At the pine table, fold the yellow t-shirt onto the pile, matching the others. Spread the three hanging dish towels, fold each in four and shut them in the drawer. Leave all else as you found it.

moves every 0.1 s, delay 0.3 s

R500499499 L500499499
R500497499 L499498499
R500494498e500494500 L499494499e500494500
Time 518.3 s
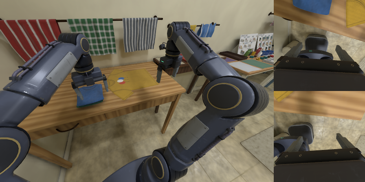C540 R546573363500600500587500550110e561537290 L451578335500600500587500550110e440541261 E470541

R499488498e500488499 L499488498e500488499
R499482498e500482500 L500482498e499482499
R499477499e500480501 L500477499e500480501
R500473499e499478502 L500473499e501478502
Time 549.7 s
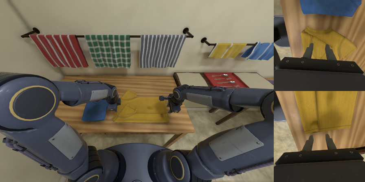C548 R561645336500599514500486599040e582536270 L467645338500599514501486599039e450532274 E500549

R500504524498500500500 L509502533498500500500
R500505524497500500500 L509502534498500500496
R500506524 L509503533498500499500
R500506523498500500500 L509503533498500499500
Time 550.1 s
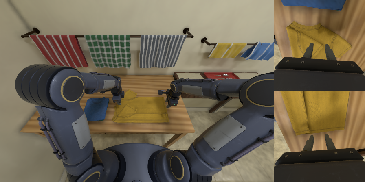C548 R561647347500599511500489599037e581539281 L471646353500599510500490599036e457536286 E500549

R500506521498500500497 L508504531498500500500
R500507520498500500500 L508505531498500500500
R500508520498500500500 L508507530498500500500
R499510519498500500500 L507509530498500500497
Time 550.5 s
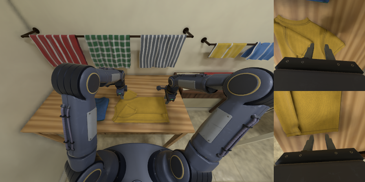C548 R561649355500600508500492600037e580543291 L474647365500600507500493600034e462543298 E500549

R499512519498500500500 L507513530
R500515518 L507518529499500500500
R500517517499500499500 L507521528499500500500
R500517516499500499500 L506522527499500500500
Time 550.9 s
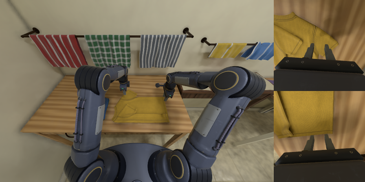C548 R561653365500600504500496600034e579548300 L478651380500600503500497600034e466552309 E500549

R499516513498500500500 L505521524499500499500
R500513510 L504517518499500499500
R499510507 L503512512
R500506504 L502507507500500500500
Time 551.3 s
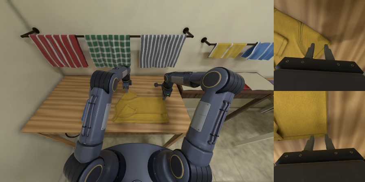C548 R561660372500600501500499600034e577555309 L481659392500600501500499600031e470565319 E500549

L501503503
hold
hold
R499500499 L499500499
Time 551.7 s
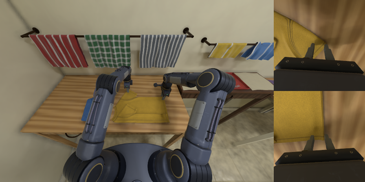C548 R561664375500600500500500600034e577559313 L482664396500600500500500600031e470574325 E500549

R499502498 L499501499
R499504498 L499504499
R500505498 L499505499
R500505498 L499506499
R500506497 L499506499
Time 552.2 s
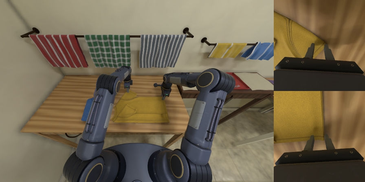C548 R561665375500600500500500600034e577559313 L482665397500600500500500600031e470575325 E500549

R499505498 L499506499
R499505498 L499505499
R499503499500500500497 L500503499
R500502498 L500502499500500500497
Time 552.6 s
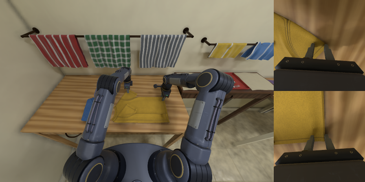C548 R561667374500600500500500600034e577560314 L482667397500600500500500600031e471576326 E500549

L499502499500500500496
R499502499500500500496 L499502499500500500509
hold
R499502500500500500495 L499502499500500500496
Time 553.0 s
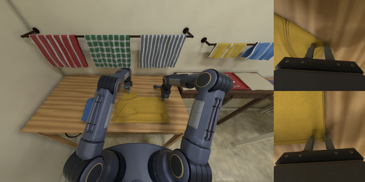C548 R561669374500600500500500600034e577561315 L482669397500600500500500600031e471577326 E500549

hold
R500502499
L500502498500500501493
hold
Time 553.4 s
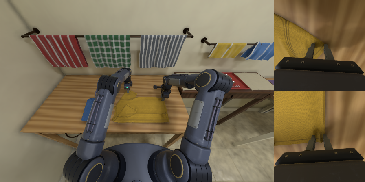C548 R561669374500600500500500600025e577561315 L482669397500600500500500600030e471577327 E500549

hold
hold
R500502499501500500493 L499502499499500500494
hold
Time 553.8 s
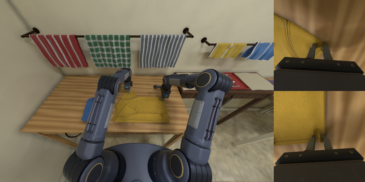C548 R561669374500600500500500600025e577561315 L482669397500600501500499600023e471577327 E500549

hold
R500502500500500500504
hold
hold
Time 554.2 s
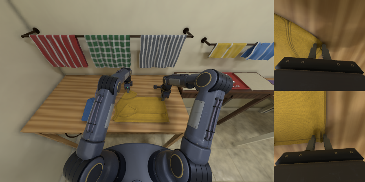C548 R561669374500600500500500600025e577561315 L482669397500600500501500600017e471577327 E500549

R499502499
R499502499500500500492 L499502499500500500493
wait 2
L499502499500500500504
R499502499501500500504
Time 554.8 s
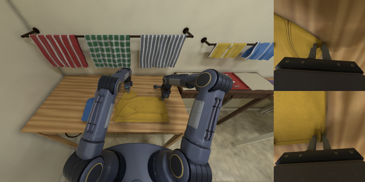C548 R561669374500600500500500600019e577561315 L482669397500600500501500600017e471577327 E500549

hold
R500502499500500500496 L499502498500500500497
hold
L499502498500500500496
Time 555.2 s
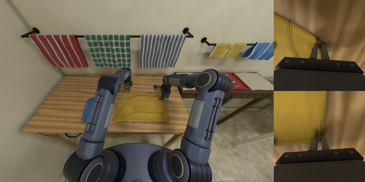C548 R561669374500600500500500600012e577561315 L482669397500600500501500600011e471577327 E500549

hold
L500502499500500500503
hold
L499502498500500500495
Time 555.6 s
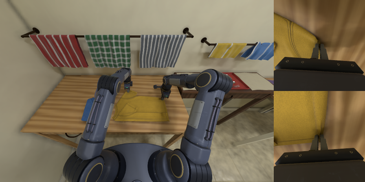C548 R561669374500600500500500600007e577561315 L482669397500600500501500600005e471577327 E500549

hold
hold
hold
hold
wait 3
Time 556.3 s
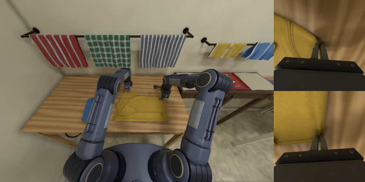C548 R561669374500600500500500600007e577561315 L482669397501600501501499600006e470576327 E500549

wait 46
R499501499501500500500 L500498498
R500500499502500500500 L499494497501500501500
R500498498503500500495 L499489495502500501500
R500495497503500500500 L499484494503500500500
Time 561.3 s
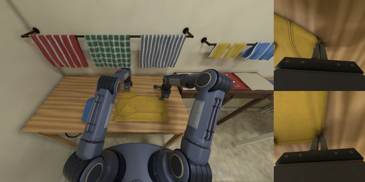C548 R561669374500600500500500600007e577561315 L482669397501600500501500600002e470576327 E500549

R500494497504500500500 L500481492504500499500
R500493497504500500500 L499481491504500500500
R500493496504500500500 L499482490504500500500
R499494497504500500500 L500483490504500500500
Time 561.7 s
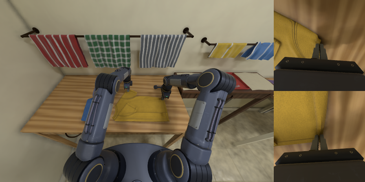C548 R561667374500600504500496600005e577559313 L482664395500600503501497600002e471572324 E500549

R499495497504500500500 L499484489504499500500
R499495496504500500500 L499485488504499500500
R500494496504500499500 L499485487504500500500
R500494495505500499500 L500484486504500500500
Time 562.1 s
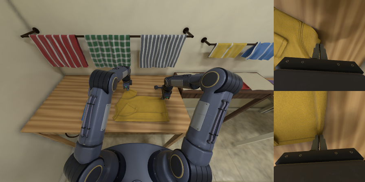C548 R561665373500600509501491600004e578556310 L482657391500600509501491600002e470563318 E500549

R499495495505500500500 L499485484504500500500
R499495495505500500500 L499485483505500500500
R500495495504500500500 L500486482505500500500
R500496494504500500500 L500488482504500500500
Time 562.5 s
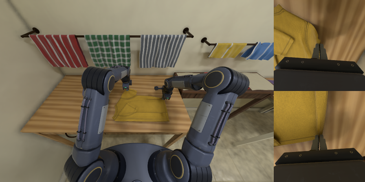C548 R561664371500599514500486599004e577553307 L482652387500599514500486599002e470555311 E500549

R500497494504500500500 L499489482504500500500
R499497494505500500500 L499491481504500500500e494486482
R499497495505500500500 L499493481504500500500
R499498495505500500500 L499495481504500500500
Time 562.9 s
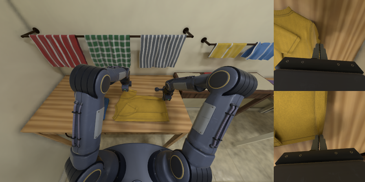C548 R561662369500598521500479598004e577550303 L482646379500598521500479598002e468547302 E500549

R500499494504500500500 L499498481505500500500
R500499494505500500500 L500500481505500500500
R500499495505500500500 L500502480505500500500
R500500495505500500500 L499503480505500500500
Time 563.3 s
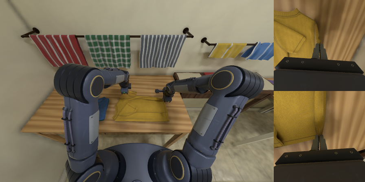C548 R561661368500596528501472596004e577548300 L482643372500596527500473596002e467542295 E500549

R499500494505500499500 L499504479505500500500
R499500494505500499500 L499504479505500500500
R499500494505500500500 L499506479505500500500
R500500494505500500500 L500507480505500500500
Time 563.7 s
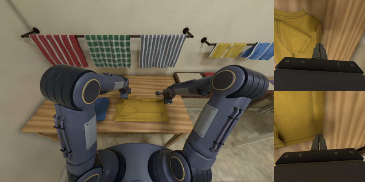C548 R561661366500594534501466594004e575546298 L481644364500594534500466594002e467538287 E500549

R500500495505500500500 L500507481505500500500
R499500495505500500500 L499507482505500500500
R500501495505500500500 L499507482505500500500
R500501495505500500500 L500508483504500500500
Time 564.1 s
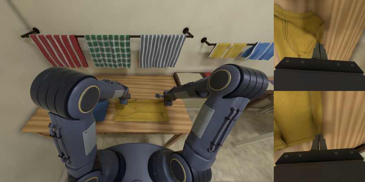C548 R561662364500591541500459591003e571543297 L482647356500591541500459591002e469536281 E500549

R499501496505500500500 L500509484504500500500
R499501496504500500500 L499511485504500500500
R499501496504500499500 L499512484505500500500
R500502496504500499500 L500513485505500500500
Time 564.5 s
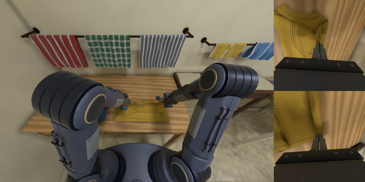C548 R561662362500588547500453588003e563542297 L482650349500589546500454589002e474535276 E500549

R500502496505500500500 L500515486504500500500
R500502497505500500500 L500515487504500500500
R500503497504500500500 L499515488504500500500
R500502498504500500500 L499513490504500500500
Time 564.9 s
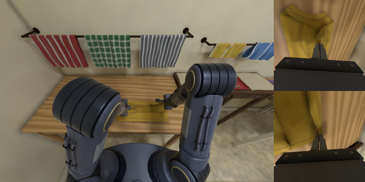C548 R561663361500586551500449586003e552542298 L482655344500586552500448586002e482537274 E500549

R500501498 L499510492
R500501498502500500500 L500507494502500500500
hold
hold
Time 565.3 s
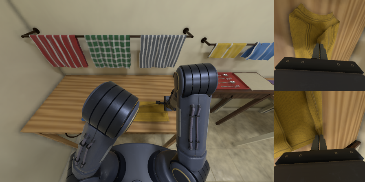C548 R561664360500582557500443582003e544544300 L481662339500582557500443582002e491541275 E500549

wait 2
R499499499500500500510 L500500499500500500510
R499499499500500500504 L500500499500500500505
R499499499500500500508 L499500499500500500510
L499499499
hold
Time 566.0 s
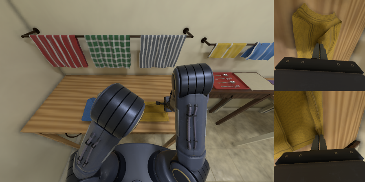C548 R561665360500582557500443582003e543545301 L482663338500582557500443582002e494543276 E500549

R500499499 L500499499
hold
hold
hold
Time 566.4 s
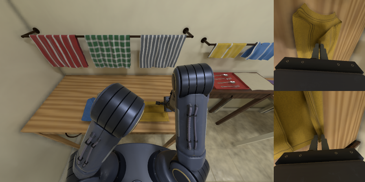C548 R561665360500582557500443582011e543545301 L481663338500582557500443582010e494543276 E500549

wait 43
R500499499500500500509 L500499499500500500508
hold
R500499498 L500499498
R499499494 L499499494499500500500
R499499489 L499498490497500500500
